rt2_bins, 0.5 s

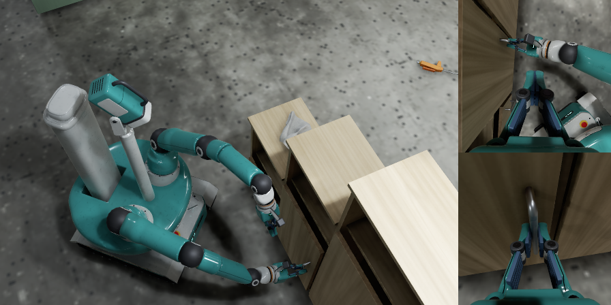R 779 -61 324, 74 56 -38, 61 -80 0, 9. L 638 -59 612, 32 -29 -90, -66 -75 0, 0. Camera 780 -748 2393, -20 46 -87, 93 36 -2

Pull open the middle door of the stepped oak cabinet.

0 116 120 128 128 128 124 255 128 128 128 128 128 128 255
